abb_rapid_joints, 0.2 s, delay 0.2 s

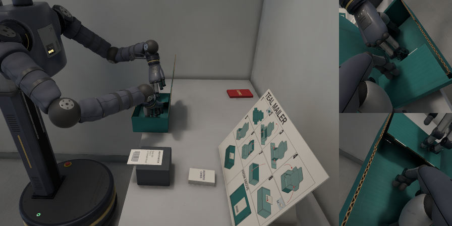R joints 53 30 -71 83 81 -54 -40, 529 -46 767, 1 0 -100, 17 98 0, 70, tips 14 5 125, 24 89 125, 6 90 125, -10 40 66, -21 39 59. L joints 41 26 -39 94 61 -83 -47, 543 106 841, 16 14 -98, -10 99 12, 64, tips 15 -7 125, 24 -85 125, 6 -87 125, -10 -40 66, -21 -39 60. Torso joints 671. Base. Camera 663 -1011 1380, -4 86 -51, 100 4 -1
T_ROB_R: MoveAbsJ [53.0,29.9,-71.0,82.8,81.1,-53.7,-39.5], vmax, fine, tool0;
T_ROB_R: g_MoveTo 69.5;
T_ROB_R: Set_thumb [14.1,5.3,124.5];
T_ROB_R: Set_index [24.1,89.4,125.4];
T_ROB_R: Set_middle [6.4,90.1,125.1];
T_ROB_R: Set_ring [-10.2,39.9,66.1];
T_ROB_R: Set_little [-21.2,39.4,59.2];
T_ROB_L: MoveAbsJ [40.7,26.0,-38.6,93.8,60.6,-82.8,-47.4], vmax, fine, tool0;
T_ROB_L: g_MoveTo 64.4;
T_ROB_L: Set_thumb [15.1,-6.8,124.6];
T_ROB_L: Set_index [23.8,-85.5,125.2];
T_ROB_L: Set_middle [6.2,-86.9,125.1];
T_ROB_L: Set_ring [-9.7,-40.1,66.3];
T_ROB_L: Set_little [-21.4,-38.6,59.7];
Set_torso [670.9];
Set_base [0.0,0.0,0.0];

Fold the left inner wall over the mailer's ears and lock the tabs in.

T_ROB_R: MoveAbsJ [52.2,29.6,-71.3,81.4,81.6,-53.5,-40.7], vmax, fine, tool0;
T_ROB_R: g_MoveTo 79.9;
T_ROB_R: Set_thumb [18.1,-1.7,124.4];
T_ROB_R: Set_index [23.9,88.9,125.4];
T_ROB_R: Set_middle [6.4,95.6,127.1];
T_ROB_R: Set_ring [-10.3,40.1,65.6];
T_ROB_R: Set_little [-20.9,39.5,59.0];
T_ROB_L: MoveAbsJ [39.4,26.5,-40.7,94.2,57.0,-80.1,-50.1], vmax, fine, tool0;
T_ROB_L: g_MoveTo 53.7;
T_ROB_L: Set_thumb [15.1,-10.8,124.6];
T_ROB_L: Set_index [23.8,-79.5,125.1];
T_ROB_L: Set_middle [6.2,-79.9,125.1];
T_ROB_L: Set_ring [-9.8,-40.1,66.3];
T_ROB_L: Set_little [-21.2,-38.6,59.8];
Set_base [-0.1,0.0,0.0];
